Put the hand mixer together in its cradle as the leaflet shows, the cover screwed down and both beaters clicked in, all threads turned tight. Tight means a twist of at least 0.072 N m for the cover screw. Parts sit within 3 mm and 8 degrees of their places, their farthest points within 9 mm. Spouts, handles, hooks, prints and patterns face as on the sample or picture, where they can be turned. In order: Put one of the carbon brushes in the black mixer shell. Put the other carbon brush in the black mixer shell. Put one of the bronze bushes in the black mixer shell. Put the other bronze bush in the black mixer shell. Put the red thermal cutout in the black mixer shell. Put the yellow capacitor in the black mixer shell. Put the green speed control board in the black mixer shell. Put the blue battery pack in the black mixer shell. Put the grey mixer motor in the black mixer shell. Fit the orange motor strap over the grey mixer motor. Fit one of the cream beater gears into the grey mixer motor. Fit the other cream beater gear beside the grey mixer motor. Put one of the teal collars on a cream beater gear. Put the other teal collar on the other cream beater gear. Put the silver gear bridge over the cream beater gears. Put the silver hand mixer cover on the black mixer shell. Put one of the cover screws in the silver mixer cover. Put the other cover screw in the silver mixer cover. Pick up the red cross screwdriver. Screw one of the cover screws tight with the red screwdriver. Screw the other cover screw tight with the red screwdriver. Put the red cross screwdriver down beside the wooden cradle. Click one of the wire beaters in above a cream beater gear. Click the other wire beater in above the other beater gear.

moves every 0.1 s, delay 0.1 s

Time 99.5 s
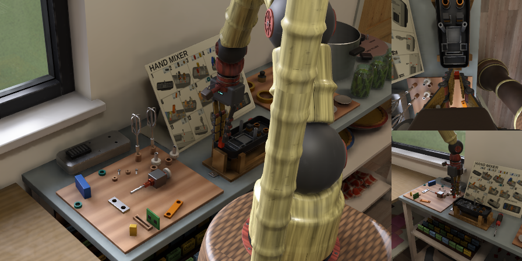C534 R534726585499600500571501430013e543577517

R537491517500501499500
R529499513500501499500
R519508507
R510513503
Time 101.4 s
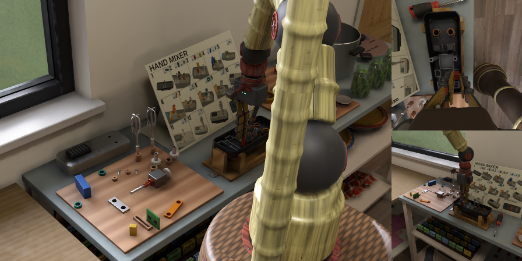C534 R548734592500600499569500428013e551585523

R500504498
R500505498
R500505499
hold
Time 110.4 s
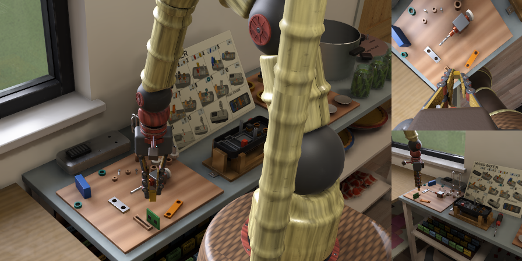C534 R485734531499600499599501514017e511570495

R534489543501489499500
R534490543501489499500
R534491543501488500500
R533492543501488500500
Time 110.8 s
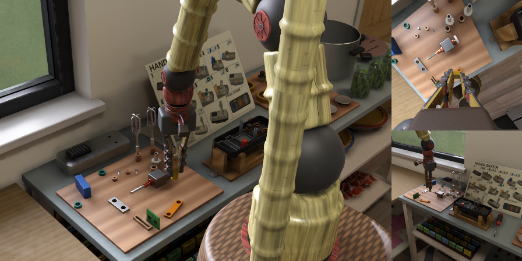C534 R499730550499600499595501530017e522570503

R534493543501489499500
R534493543501489499500
R533493543501489499500
R533494542501489499500
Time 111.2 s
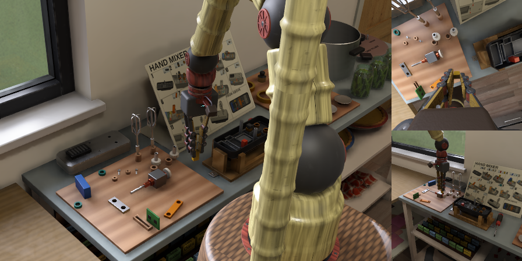C534 R512728567499600499590501544017e529572509

R533495542501489500500
R533496543501489500500
R533496542501489499500
R531496540501489499500
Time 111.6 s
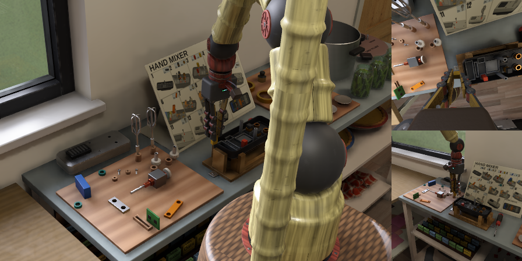C534 R527727589499600499580501560017e540580519

R528497536501490500500
R522502527502493500500
R515507518502495500500
R507511508501497499500
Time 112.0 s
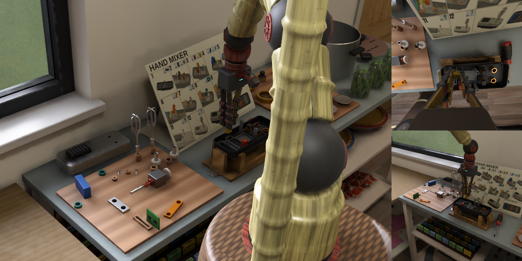C534 R537728602499600499573501569017e545587525

R502512502
R500507499
R500501498
hold
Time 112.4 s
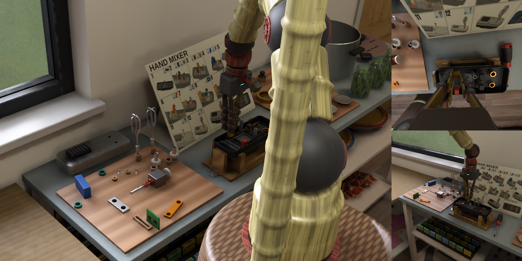C534 R538732603500600500572500570017e545590527

R500498498
hold
hold
R499498498
R498497497
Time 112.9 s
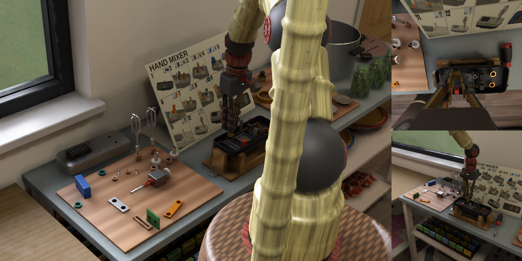C534 R537732603500600500572500570017e545590527

hold
hold
hold
hold
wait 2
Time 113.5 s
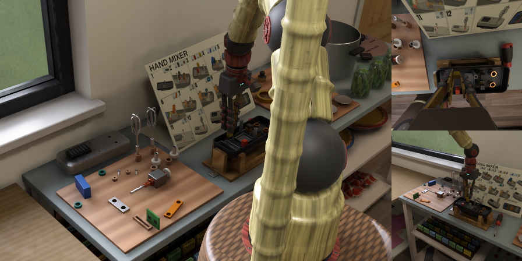C534 R537732603500600500572500570017e545590526

hold
hold
hold
R501498498
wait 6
R499501499
R499503500
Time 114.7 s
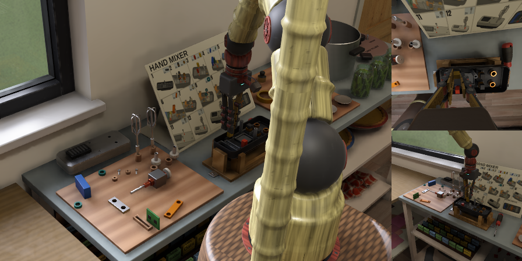C534 R537732603500600500572500570017e545590526

R499505499
R500505499
R500505498
R500504499
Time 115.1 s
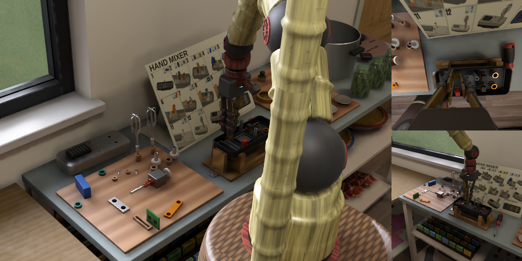C534 R537735603500600500572500570017e545592527

R500505499
R500506499
hold
R500503498
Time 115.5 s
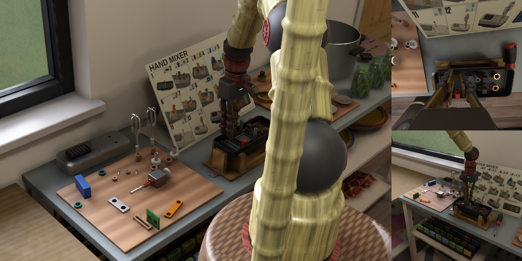C534 R537736603500600500572500570017e545593528

hold
hold
R500500498500500500510
R500498498500500500506
hold
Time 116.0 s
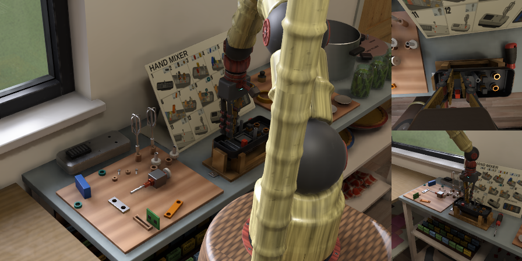C534 R537736603500600499572500570017e544593528

hold
hold
hold
hold
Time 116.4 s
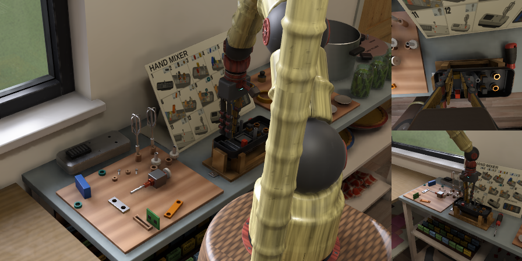C534 R537736603500600500572500570023e545593528

hold
R500490498
R498483495
R490481484
R481487470
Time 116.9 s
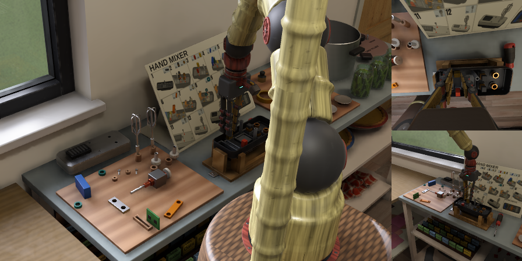C534 R536732602500600500572500570023e544588525

R473493460
R470498456
R469501454
R469501455
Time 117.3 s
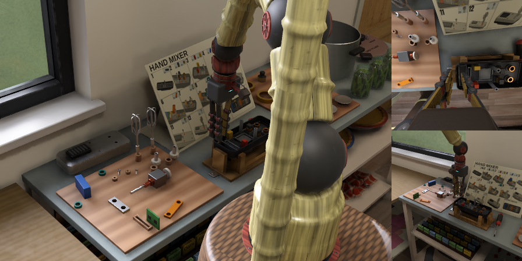C534 R525730585500600500572500570023e536579517

R469501455
R469501454
R469502454500501501500
R469503454
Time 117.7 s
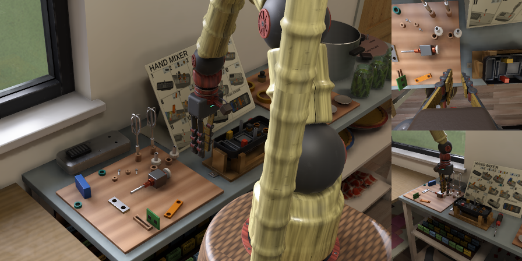C534 R512732565500600501572499569023e528574509

R470504454
R470505454
R469505455
R469505455
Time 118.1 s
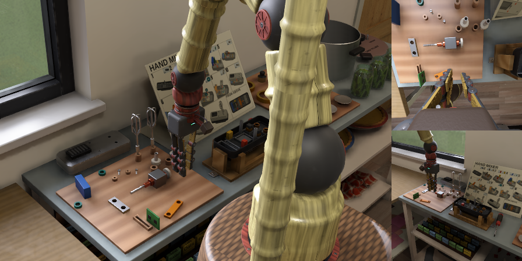C534 R499734545500600501573499569023e519571501

R469505455
R471506456
R475508462
R480510470
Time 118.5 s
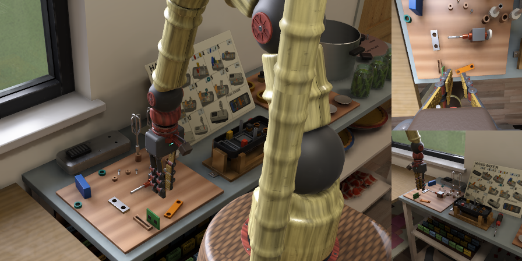C534 R487737529500600501573499569023e511571494

R488512482
R496513493
R500508499
hold
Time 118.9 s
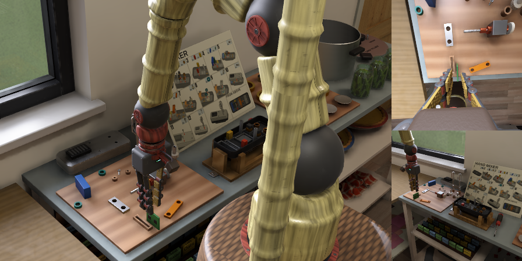C534 R481742520500600501573499569023e504574492

hold
R502498499500501500500
hold
hold
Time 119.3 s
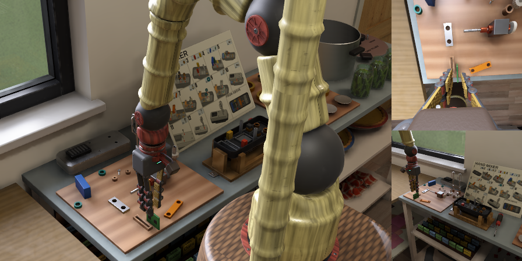C534 R482743520500600501573500568023e504575493

hold
hold
R501499500
hold
R501499500
R501499500
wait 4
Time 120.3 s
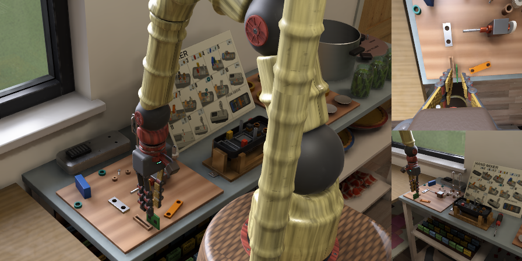C534 R482743520500600500573500568023e504575493

hold
R502503499499500500497
R503508499
R502511499500501500500
R501510500
R501509499
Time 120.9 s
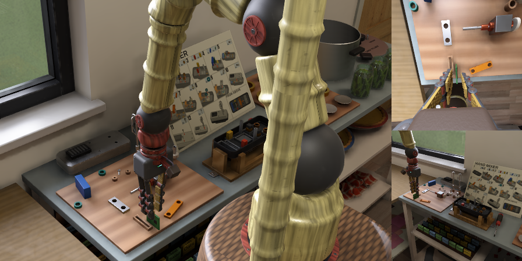C534 R482747520500600500574500568020e503579495

R501508499
hold
hold
hold
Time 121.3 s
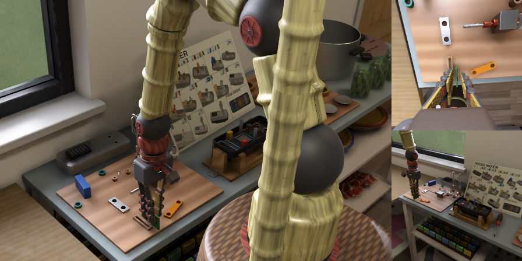C534 R482750520500600500574500568020e502581496

R501499499
R501499500500500500480
hold
hold
hold
